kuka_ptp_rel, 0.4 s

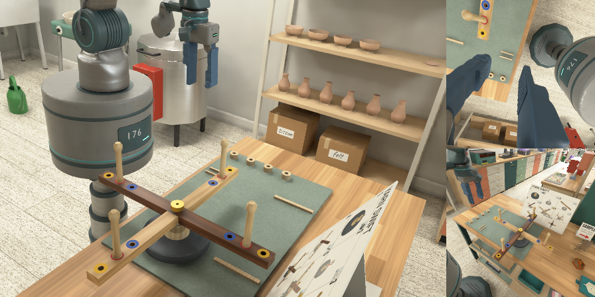R joints 3 1 131 0 48 -94, 386 -18 309, 1 0 -100, -100 -1 -1, 45. Torso joints 304. Base. Camera 964 -811 654, -45 75 -48, 84 54 8

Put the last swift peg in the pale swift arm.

END
